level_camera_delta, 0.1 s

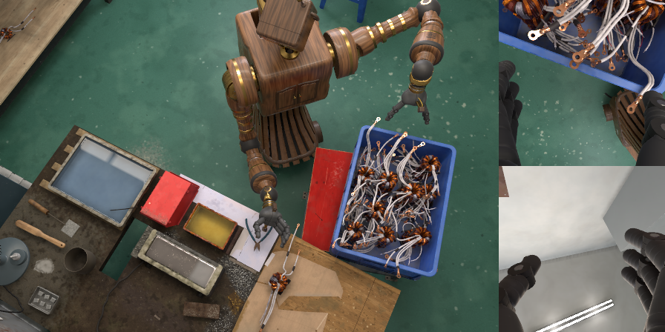R -29 1664 323, 4 -50 -87, 92 35 -15, 87, tips 0 -54 145, 23 51 147, 0 51 147, -23 51 147. L 528 1638 800, -3 94 -35, -100 -3 1, 126, tips 0 76 145, 23 -74 147, 0 -74 147, -23 -74 147. Camera 1891, -6 94 35, 100 7 0

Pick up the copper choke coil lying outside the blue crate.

R500511487507506484501t500500500i500500500m500500500r500500500 L500500500
